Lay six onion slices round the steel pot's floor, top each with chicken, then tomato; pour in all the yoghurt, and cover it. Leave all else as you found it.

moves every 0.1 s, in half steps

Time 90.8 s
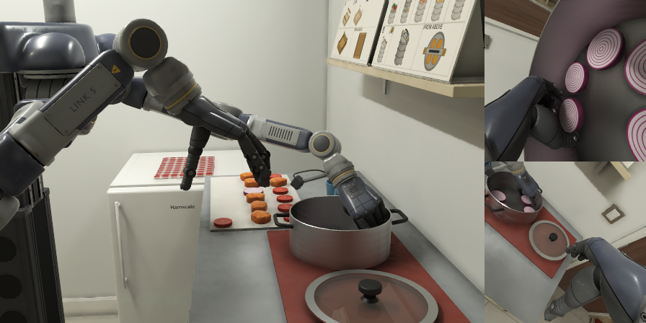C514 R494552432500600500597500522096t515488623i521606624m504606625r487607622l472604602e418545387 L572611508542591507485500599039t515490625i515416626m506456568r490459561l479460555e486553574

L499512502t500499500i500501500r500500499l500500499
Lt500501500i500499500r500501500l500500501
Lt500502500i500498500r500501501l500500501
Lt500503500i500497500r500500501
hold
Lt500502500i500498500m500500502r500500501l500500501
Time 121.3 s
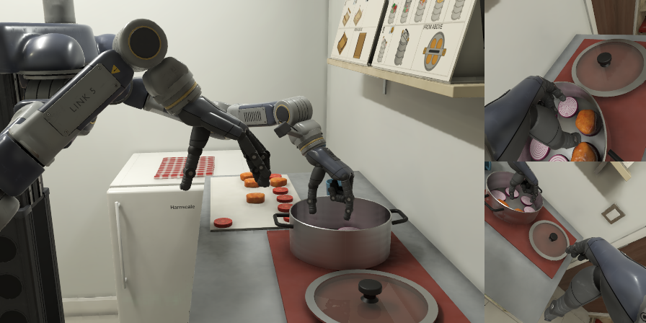C514 R494552432500600500597500522096t515488623i521606624m504606625r487607622l472604602e418545387 L547588500491598485415500553043t515493625i515413626m506457574r491460566l479461560e484553584

L481460588e477498564
L471490602500498500500e460518574
L466506607499498502500e450526574
L467508605499498502500e445524570
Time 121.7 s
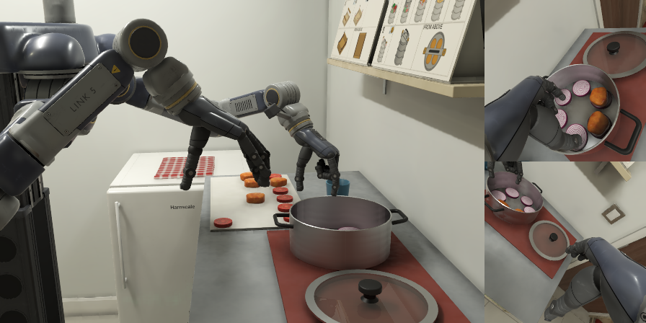C514 R494552432500600500597500522096t515488623i521606624m504606625r487607622l472604602e418545387 L542584520492598484414501551046t515495625i515412626m506457574r491460566l479461560e476556600

L467506605e440522565
L465508604502498501500e435522560
L463510604e431524552
L461514603499498502500e428524547
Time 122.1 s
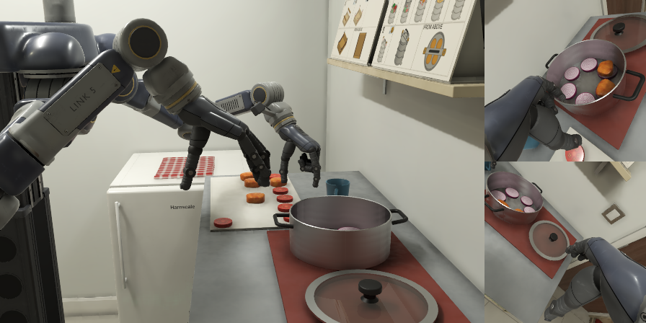C514 R494552432500600500597500522096t515488623i521606624m504606625r487607622l472604602e418545387 L535586543492598485413501550046t515495625i515412626m506457574r491460566l479461560e461561613

L458520599499498502500e423526542
L453526595500498500500e417528532
L449528594500498500500e415528524
L447530594502498501500e415526517
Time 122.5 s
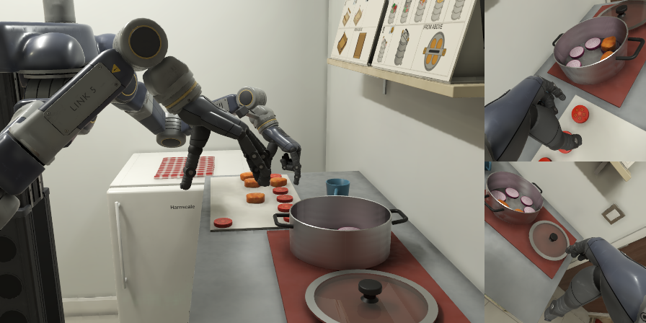C514 R494552432500600500597500522096t515488623i521606624m504606625r487607622l472604602e418545387 L525591564492598484412501548046t515495625i515412626m506457574r491460566l479461560e442568621

L447530592502498501500e416524511
L447530592e420520506
L448530590499498502500e423518501
L451530586e431514496
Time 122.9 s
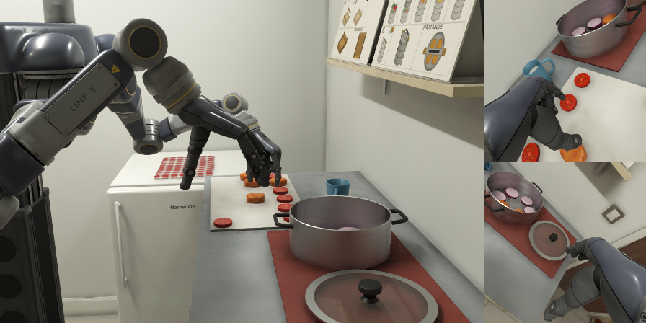C514 R494552432500600500597500522096t515488623i521606624m504606625r487607622l472604602e418545387 L515597582492598484412501547046t515495625i515412626m506457574r491460566l479461560e424573622

L459524570500498500500e448510495
L470516550
L483508527
hold
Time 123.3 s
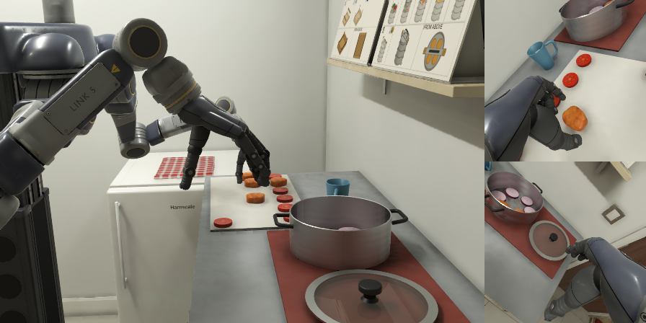C514 R494552432500600500597500522096t515488623i521606624m504606625r487607622l472604602e418545387 L507602595493598484411501546046t515495625i515412626m506457574r491460566l479461560e415575620

hold
hold
hold
hold
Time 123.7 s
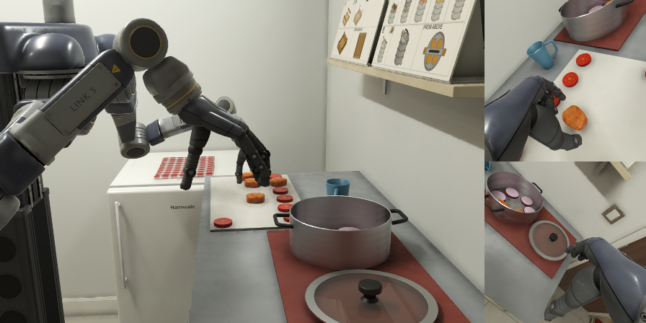C514 R494552432500600500597500522096t515488623i521606624m504606625r487607622l472604602e418545387 L507602595492598484411501546046t515495625i515412626m506457574r491460566l479461560e415575620

L505518497502500501500
L510536494t500496500i500503500m500500498r499500498l500500498
L508542494t500497500m500499500r499500500l500499500
L505540497t500497500m500500501l500500501
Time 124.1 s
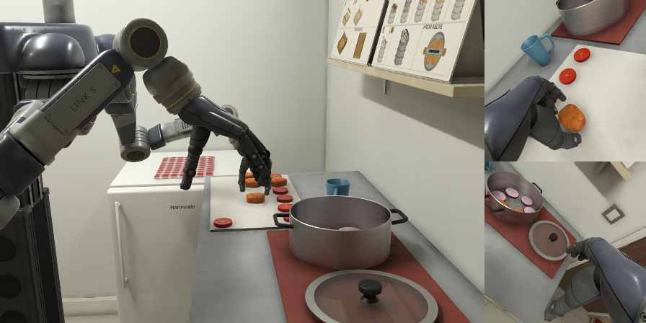C514 R494552432500600500597500522096t515488623i521606624m504606625r487607622l472604602e418545387 L509609594492598485411500546042t515492625i515415626m506456574r490460565l479461559e416577618

L500532500t500497500i500503500m500500501r500500501l500500501
L498522499
L498510501t500497500i500503500
L498504501t500497500i500503500
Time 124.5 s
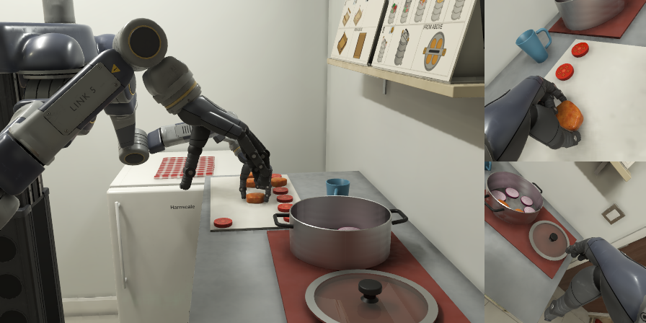C514 R494552432500600500597500522096t515488623i521606624m504606625r487607622l472604602e418545387 L509613594492598485411500546038t515490625i515417626m506456574r490460566l479461560e416579616

Lt500497500i500504500
Lt500497500i500504500
L498498499t500497500i500505500
Li500503499
Lt501495499i501505499m500500497r500500497l501500497
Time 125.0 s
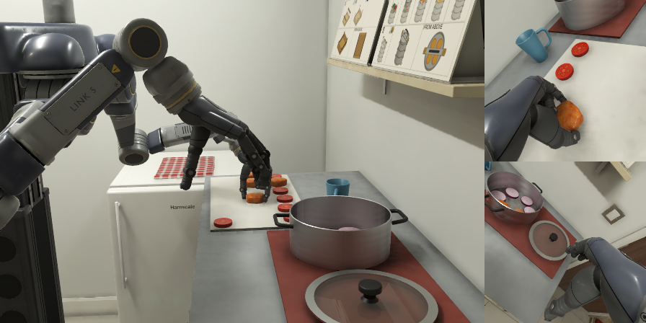C514 R494552432500600500597500522096t515488623i521606624m504606625r487607622l472604602e418545387 L509614594492599485411500546034t515488625i515421626m506456574r490460566l479461560e415579616

hold
Lt500493499i500506499m500500497r500500497
Lm500500497r500500497l500500498
Li500506500m500500497l500500498
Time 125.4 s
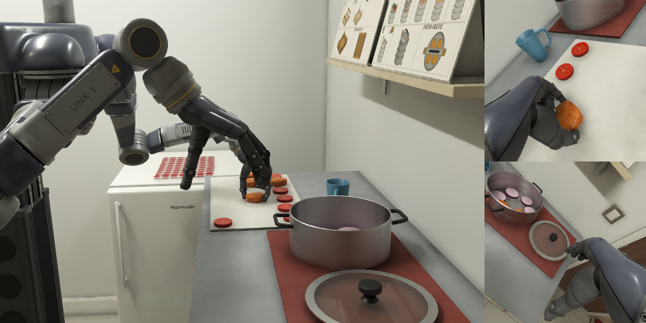C514 R494552432500600500597500522096t515488623i521606624m504606625r487607622l472604602e418545387 L509613594492599485411500546033t515487624i515422625m506456570r490460562l479461556e415579616

L498490501m500500497r500499498l500499498
L498480499
L502458494500498500500m500500498r500499498l500499498e510480519
L506440485
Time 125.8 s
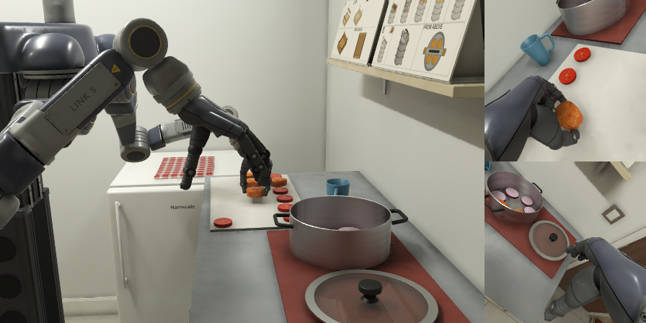C514 R494552432500600500597500522096t515488623i521606624m504606625r487607622l472604602e418545387 L509607594492599485411500545033t515487624i515422626m506456567r490459560l478460554e416577618

L521438460500492500500
L534446432500488500500
L543456414500486500500
L546460411500484500500e572482502
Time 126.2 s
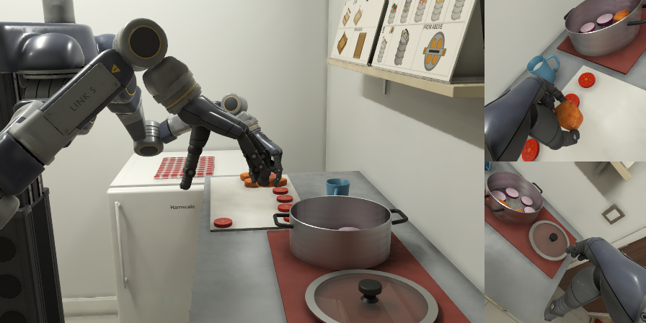C514 R494552432500600500597500522096t515488623i521606624m504606625r487607622l472604602e418545387 L516597581493599484408499538033t515487624i515422626m506456567r490459559l478460553e426573621

L546464409500482500500e579480498
L546464411500482500500e585480489
L546466409498482499500e588478479
L546468409499482498500e590476472
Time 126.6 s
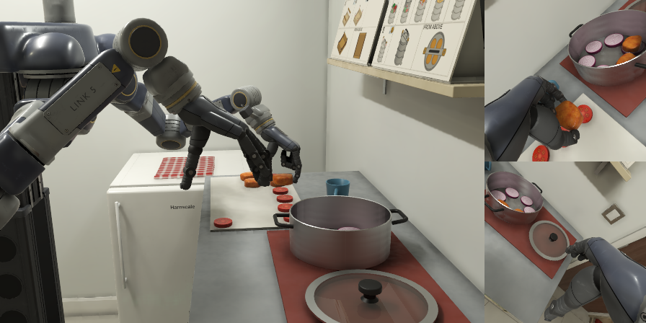C514 R494552432500600500597500522096t515488623i521606624m504606625r487607622l472604602e418545387 L527590561495598484403499526033t515487624i515422626m506456567r490459559l478460553e445568619

L547474407501482498500e591476461
L547480407500482500500e589476451
L547488405498480499500e583476441
L547496405499478498500e577478433
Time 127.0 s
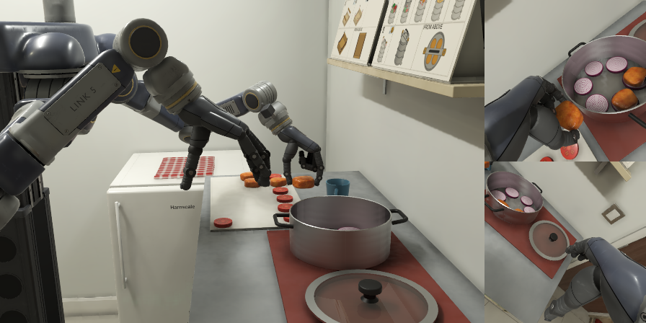C514 R494552432500600500597500522096t515488623i521606624m504606625r487607622l472604602e418545387 L538586541497598483401499512033t515487624i515422626m506456567r490459559l478460553e465563609

L547498405501480498500
L547500407500480500500
L549502407500478500500
L549504407501478498500e554470404
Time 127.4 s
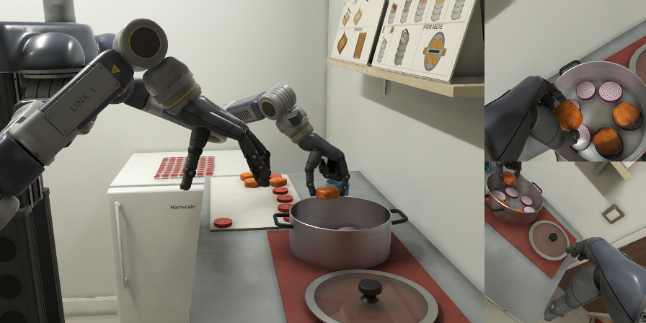C514 R494552432500600500597500522096t515488623i521606624m504606625r487607622l472604602e418545387 L551586517500599483400499494033t515487624i515422626m506456567r490459559l478460553e480558590

L547502407499480498500e546466402
L546502411499480498500e536466400
L537500429501484498500
L525500451501488498500
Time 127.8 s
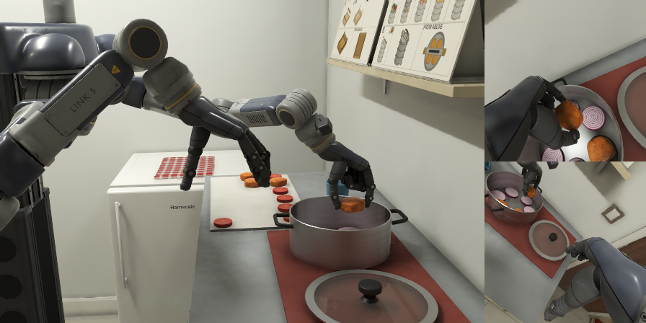C514 R494552432500600500597500522096t515488623i521606624m504606625r487607622l472604602e418545387 L560587501502599483402499482033t515487624i515422626m506456567r490459559l478460553e488551569

L512500478
hold
hold
L497498503
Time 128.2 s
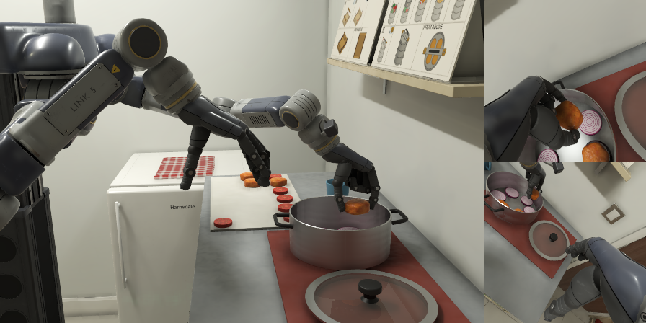C514 R494552432500600500597500522096t515488623i521606624m504606625r487607622l472604602e418545387 L562587498503599483402500480033t515487624i515422626m506456567r490459559l478460553e489549565

L498502501
L499520498
L502542494
L504564491
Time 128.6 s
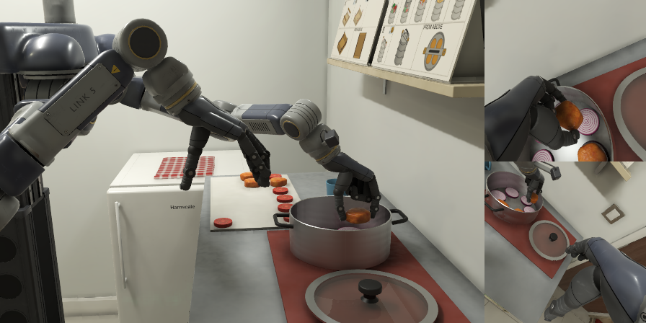C514 R494552432500600500597500522096t515488623i521606624m504606625r487607622l472604602e418545387 L562592497503599483402500480033t515487624i515422626m506456567r490459559l478460553e488551564

L505576489
L503570490
L500554494e494512484
L501536498
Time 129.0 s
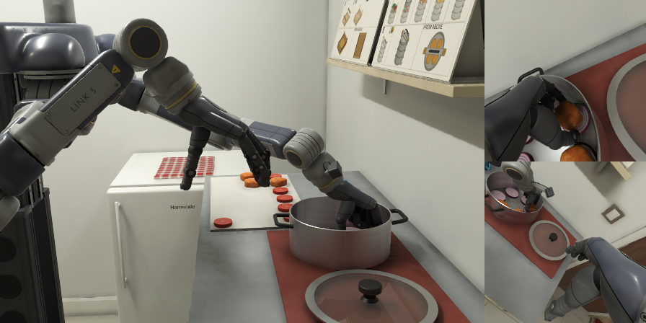C514 R494552432500600500597500522096t515488623i521606624m504606625r487607622l472604602e418545387 L564606494503599483402500480033t515487624i515422626m506456567r490459559l478460553e486556560

L498522499t500496500i500505499
L498510501t500499500i500502500
Lt500501500i500499500
Lt500502500i500497500
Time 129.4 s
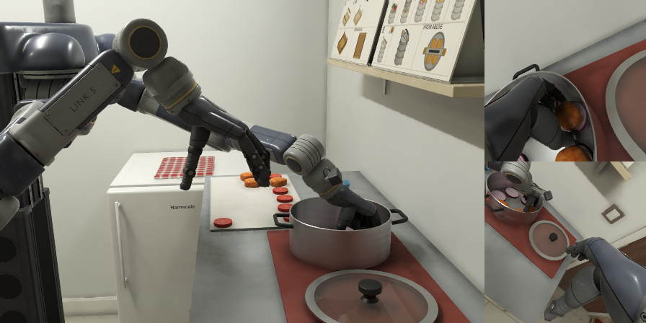C514 R494552432500600500597500522096t515488623i521606624m504606625r487607622l472604602e418545387 L564610494503599483402500480035t515488624i515421626m506456567r490459559l478460553e485557559

L498498501t500503500i500496500
Lt500503500
Lt500502500i500497500m500500502r500500501l500500501
Lm500500504r500501503l501502503
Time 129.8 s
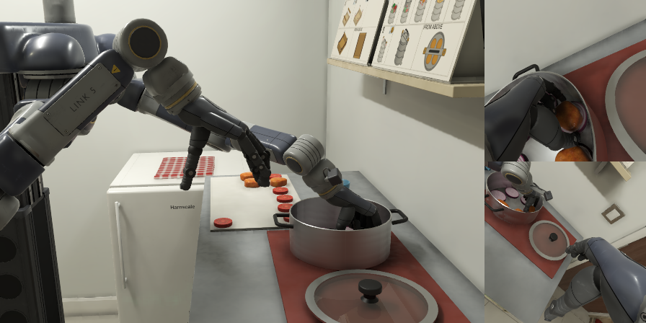C514 R494552432500600500597500522096t515488623i521606624m504606625r487607622l472604602e418545387 L564610494503599483402500480040t514491624i515417626m506456568r490459559l478460554e485557559

Lt501500500m500500506r500502503
Lm500500505r500502503l501502503
Lt500499500r500500502l500500502
Lm500500502r500500502l500500502
Lr500500502
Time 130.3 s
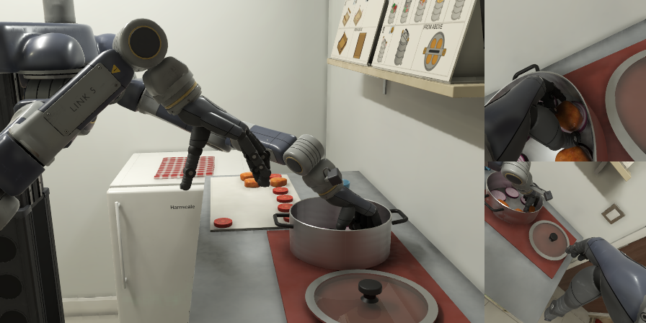C514 R494552432500600500597500522096t515488623i521606624m504606625r487607622l472604602e418545387 L564610494503599483402500480039t515490624i515416625m506456574r490461564l479462558e485557559

L497494503r500500502l500500501
L497470503l500499501
L497442505r500499501
L492418514
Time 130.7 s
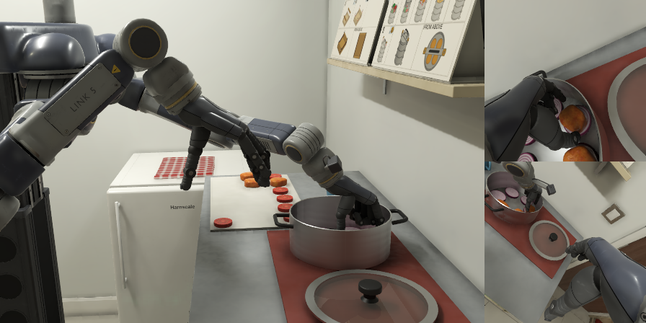C514 R494552432500600500597500522096t515488623i521606624m504606625r487607622l472604602e418545387 L563602494503599483402500480039t515490624i515416625m506456574r490460566l479461559e486555560

L485404525t500504500i500496500e514468533
L481408541502500501500t500506500i500494500
L479424559506500502500t500505500
L473456580510502503500
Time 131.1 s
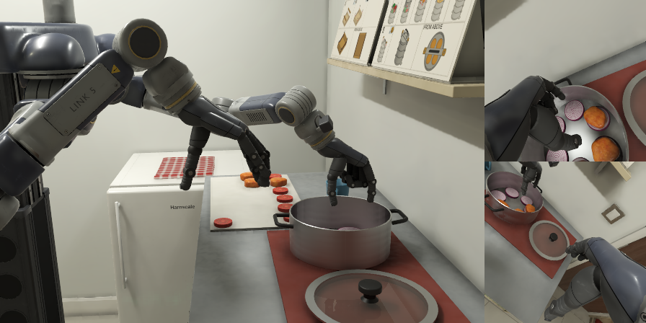C514 R494552432500600500597500522096t515488623i521606624m504606625r487607622l472604602e418545387 L560584505503599486402501480047t515495624i515411626m506456574r490460566l479461559e488550570

L471486598512502503500
L471504604514502504500e480512577
L471506604514502504500e478506575
L469506604514502504500e473508572
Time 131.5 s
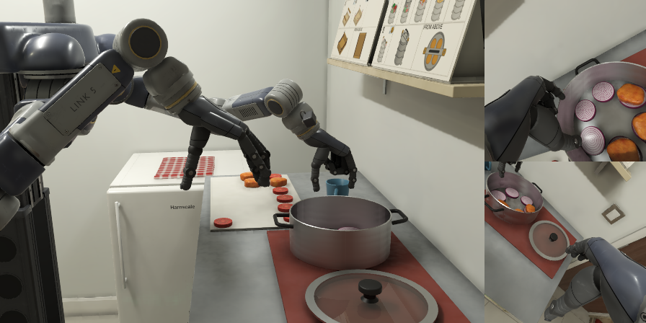C514 R494552432500600500597500522096t515488623i521606624m504606625r487607622l472604602e418545387 L553584527501600496402500481047t515496624i515410625m506456574r490460566l479461559e484552586

L469506604515502504500e468510568
L471506604516502502500e465508565
L471508604514502502500e461508564
L471510602514500504500e457508561
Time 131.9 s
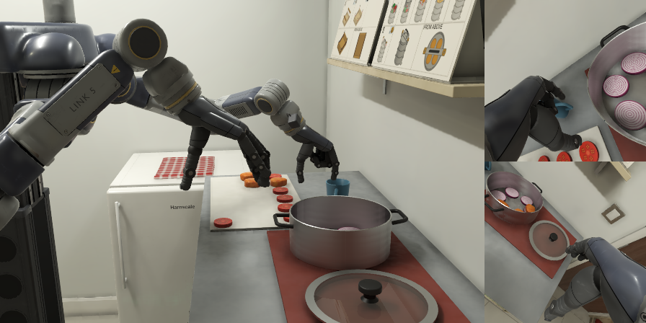C514 R494552432500600500597500522096t515488623i521606624m504606625r487607622l472604602e418545387 L547586550500600507402501483047t515496624i515410625m506456574r490460566l479461559e476555602

L471512602514500504500e454508558
L473514603514502504500e448508557
L475518603514502504500e445508552
L476520601512502501500e442506549
